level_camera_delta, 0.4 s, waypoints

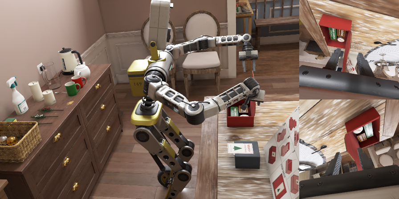R 424 789 1298, 25 78 58, -88 -6 46, 44. L 514 777 1665, -12 75 -66, 98 -3 -21, 44. Base. Camera 996, -7 47 88, 99 15 0

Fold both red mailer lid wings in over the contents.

R511496497504470492500 L500500500 B500500500
